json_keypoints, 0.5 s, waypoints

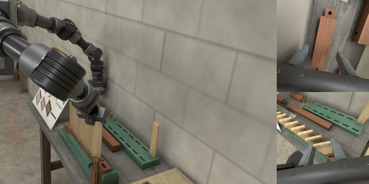R 444 -225 252, 37 60 -71, 85 -52 1, 41. L 582 417 87, 3 -17 -98, -97 -23 1, 72. Base. Camera 214 -1238 790, 34 87 -35, 94 -33 10
{"right": {"points": [400.0, -297.5, 336.8, 418.5, -209.4, 251.8, 470.4, -240.9, 252.2]}, "left": {"points": [578.3, 437.4, 205.6, 537.7, 406.3, 87.7, 627.2, 427.7, 87.1]}, "base": [0.0, 0.0, 0.000]}

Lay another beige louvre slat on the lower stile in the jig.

{"right": {"points": [399.6, -297.4, 331.5, 413.3, -206.6, 246.4, 474.6, -243.8, 246.8]}, "left": {"points": [578.3, 437.8, 205.5, 537.7, 406.6, 87.6, 627.2, 428.0, 87.1]}}
